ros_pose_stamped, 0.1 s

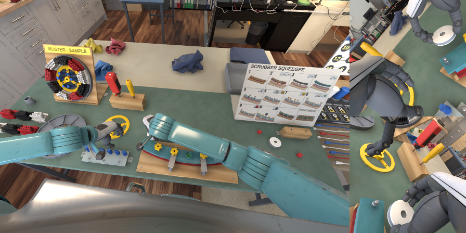R 386 148 120, 0 0 -100, 81 59 0, 45, tips 15 16 124, 24 75 125, 6 77 125. L 331 293 128, 0 0 -100, -98 18 0, 38, tips 15 -20 124, 23 -73 125, 7 -73 125. Base. Camera 96 10 682, 57 8 -82, 14 -99 0
right_pose: {position: {x: 0.3860, y: 0.1478, z: 0.1205}, orientation: {x: 0.452, y: 0.892, z: -0.001, w: 0.003}}
right_gripper: {position: 0.0452}
right_thumb: {thumb_x: 0.0153, thumb_y: 0.0156, thumb_z: 0.1245}
right_index: {index_x: 0.0241, index_y: 0.0751, index_z: 0.1254}
right_middle: {middle_x: 0.0059, middle_y: 0.0766, middle_z: 0.1252}
left_pose: {position: {x: 0.3308, y: 0.2934, z: 0.1276}, orientation: {x: -0.640, y: 0.768, z: 0.000, w: 0.002}}
left_gripper: {position: 0.0381}
left_thumb: {thumb_x: 0.0151, thumb_y: -0.0202, thumb_z: 0.1242}
left_index: {index_x: 0.0234, index_y: -0.0730, index_z: 0.1252}
left_middle: {middle_x: 0.0067, middle_y: -0.0734, middle_z: 0.1251}
base: {forward: 0.0000, left: 0.0000, turn_left: 0.000}

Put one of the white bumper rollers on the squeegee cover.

right_pose: {position: {x: 0.3646, y: 0.1818, z: 0.1242}, orientation: {x: 0.387, y: 0.922, z: 0.001, w: 0.002}}
right_gripper: {position: 0.0303}
right_thumb: {thumb_x: 0.0153, thumb_y: 0.0386, thumb_z: 0.1195}
right_index: {index_x: 0.0229, index_y: 0.0634, index_z: 0.1234}
right_middle: {middle_x: 0.0069, middle_y: 0.0646, middle_z: 0.1222}
left_pose: {position: {x: 0.3310, y: 0.2937, z: 0.1276}, orientation: {x: -0.641, y: 0.768, z: 0.000, w: 0.002}}
left_thumb: {thumb_x: 0.0152, thumb_y: -0.0201, thumb_z: 0.1242}
left_index: {index_x: 0.0234, index_y: -0.0731, index_z: 0.1252}
left_middle: {middle_x: 0.0067, middle_y: -0.0732, middle_z: 0.1250}
base: {forward: 0.0001, left: 0.0000, turn_left: 0.000}
